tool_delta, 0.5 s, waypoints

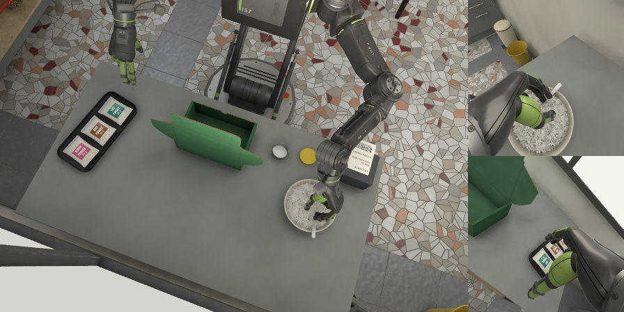R -274 940 601, 0 100 -1, -17 -1 -98, 96, tips 15 -12 123, 24 105 124, 6 106 125, -10 40 66, -21 39 60. L 281 1017 154, -42 87 -25, -78 -21 59, 22, tips 15 -28 124, 23 -65 125, 6 -65 125, -10 -40 66, -21 -39 60. Base. Camera 1134, 4 95 31, 100 -4 0

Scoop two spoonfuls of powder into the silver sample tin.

R500500500t500500500i500500500m500500500l501499500 L520443510502510478501t500500500i500500500m500500500r500500500l500500500 B500500500
